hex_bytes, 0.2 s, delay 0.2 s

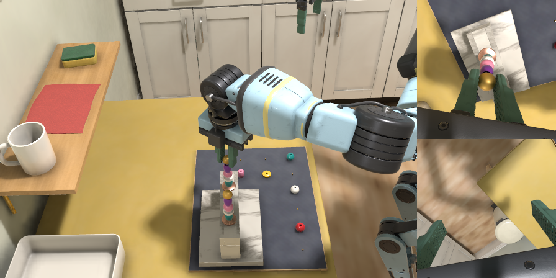R 235 677 1184, 0 100 0, -50 0 -87, 110. L -13 770 744, -1 100 1, 83 2 -56, 20. Camera 974, -5 69 73, 100 7 0

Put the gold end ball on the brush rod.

7FF8018008008008000008008018077F27EFD4CFFF
